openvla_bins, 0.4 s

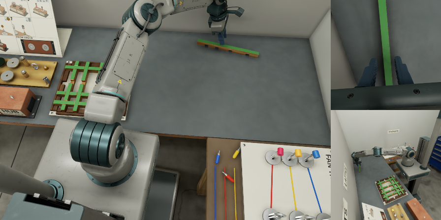R 255 -315 1114, 32 51 80, -30 85 -43, 31. Base. Camera 1762, -2 -46 -89

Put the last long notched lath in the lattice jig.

136 142 150 126 127 127 72 128 128 128
